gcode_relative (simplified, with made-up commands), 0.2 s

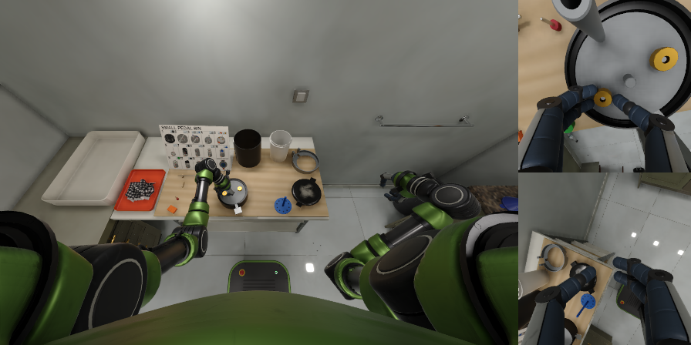R 403 -498 1216, 32 -15 -94, -87 -45 -22, 24, tips 0 -21 145, 12 20 146, -12 20 146. L 524 194 926, 2 5 -100, -38 -92 -6, 23, tips 0 20 144, 12 -19 146, -12 -22 146. Base. Head 0 58. Camera 102 -1 1822, 53 0 -85, 0 -100 0

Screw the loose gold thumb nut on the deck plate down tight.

T1 G91 G1 X0.0 Y0.0 Z0.0 A0.0 B0.0 C0.0 S24.6
T2 G91 G1 X0.5 Y-0.2 Z-0.4 A-0.3 B-0.2 C11.2 S26.5
T2 M100 (index) 0.0 -2.7 0.0
